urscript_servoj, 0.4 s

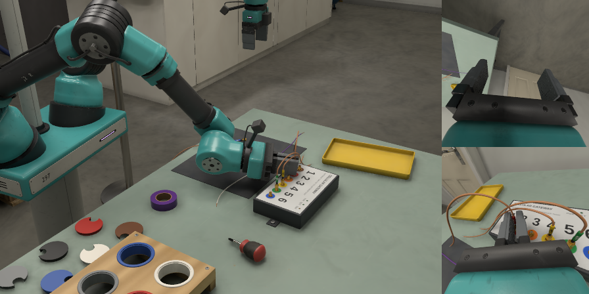R joints -14 60 93 -1 -50 161, 827 -33 61, 94 31 -12, 31 -95 -1, 8. L joints 8 17 105 -24 57 5, 534 441 201, 0 0 -100, 0 100 0, 94. Camera 1147 -1066 684, -39 79 -47, 90 43 -2
servoj([-0.2478, 1.0410, 1.6244, -0.0125, -0.8748, 2.8122]) # right
rq_move(234) # right
servoj([0.1395, 0.3000, 1.8278, -0.4132, 1.0033, 0.0827]) # left
rq_move(0) # left

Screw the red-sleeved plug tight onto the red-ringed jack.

servoj([-0.3037, 1.0675, 1.5572, 0.3105, -0.9248, 2.6421]) # right
rq_move(255) # right
servoj([0.1391, 0.3002, 1.8278, -0.4139, 1.0036, 0.0835]) # left
